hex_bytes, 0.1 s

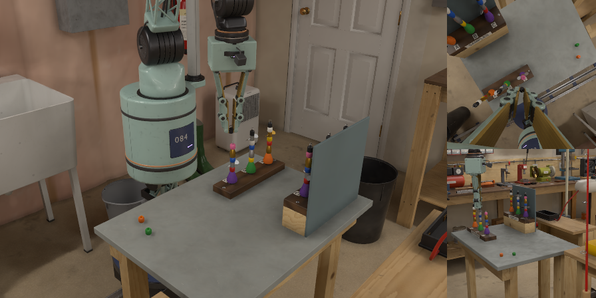R 22 488 1193, 0 100 0, -99 0 -16, 12. Camera 682, 0 43 90, 100 -1 0

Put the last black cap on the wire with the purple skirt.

81D7F97E18018008E6F43
